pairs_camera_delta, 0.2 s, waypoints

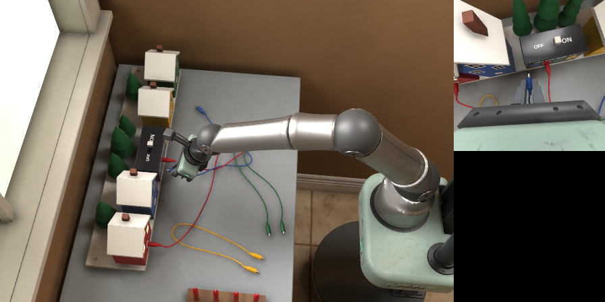R -140 52 1539, -47 36 81, 22 -84 50, 11. Camera 1441, 0 -51 -86

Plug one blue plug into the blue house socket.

position x=-8 y=+43 z=-21 rotation rx=+0.0 ry=-2.3 rz=-3.9 grip=-11
